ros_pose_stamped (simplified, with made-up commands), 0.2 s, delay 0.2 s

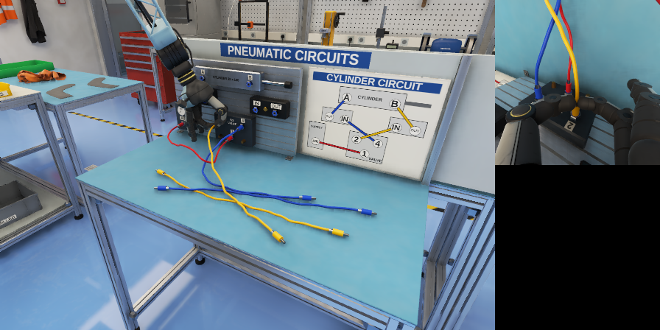R 836 -121 888, 16 -42 -89, 7 91 -42, 1, tips 0 -15 157, 30 97 176, 0 9 159, -30 101 174. Base. Camera -16 -624 1268, 80 36 -48, 41 -91 -1
pose: {position: {x: 0.8364, y: -0.1211, z: 0.8883}, orientation: {x: 0.016, y: 0.972, z: -0.217, w: 0.086}}
gripper: {position: 0.0005}
thumb: {thumb_x: 0.0000, thumb_y: -0.0146, thumb_z: 0.1568}
index: {index_x: 0.0303, index_y: 0.0966, index_z: 0.1756}
middle: {middle_x: 0.0000, middle_y: 0.0092, middle_z: 0.1590}
ring: {ring_x: -0.0303, ring_y: 0.1006, ring_z: 0.1740}
base: {forward: 0.0000, left: 0.0000, turn_left: 0.000}

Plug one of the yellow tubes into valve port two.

pose: {position: {x: 0.8355, y: -0.1201, z: 0.8886}, orientation: {x: 0.015, y: 0.972, z: -0.217, w: 0.085}}
gripper: {position: 0.0303}
thumb: {thumb_x: 0.0000, thumb_y: -0.0283, thumb_z: 0.1587}
index: {index_x: 0.0303, index_y: 0.1236, index_z: 0.1579}
middle: {middle_x: 0.0000, middle_y: 0.0262, middle_z: 0.1600}
ring: {ring_x: -0.0303, ring_y: 0.1240, ring_z: 0.1575}
base: {forward: -0.0001, left: 0.0000, turn_left: 0.000}
